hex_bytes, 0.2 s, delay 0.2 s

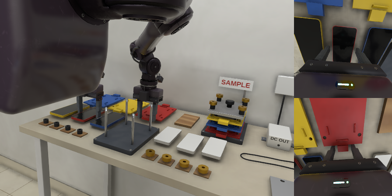R 18 332 884, 0 100 0, 89 0 -46, 52. L -217 330 894, 0 100 1, 89 0 -46, 84. Base. Camera 354, 2 28 96, 100 -6 0

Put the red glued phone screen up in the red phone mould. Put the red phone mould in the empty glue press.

7F77FE7FF800800800F638067FF8017F77FD800A1C800800800
